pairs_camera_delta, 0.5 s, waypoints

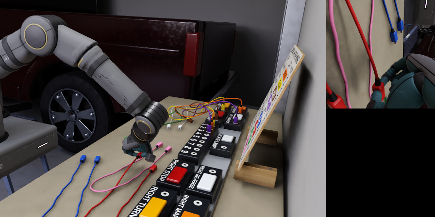R -66 142 871, 32 58 75, -92 1 39, 3, tips 15 27 90, 15 50 91, 6 37 53. Base. Camera 432, 6 -95 -29

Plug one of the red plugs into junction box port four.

position x=+49 y=-102 z=+16 rotation rx=+0.6 ry=+2.6 rz=+0.4 grip=-3 thumb thumb_x=+1 thumb_y=+8 thumb_z=-3 index index_x=+2 index_y=-9 index_z=-4 middle middle_x=+0 middle_y=+1 middle_z=-1 | base forward=+0 left=+0 turn_left=+0.0
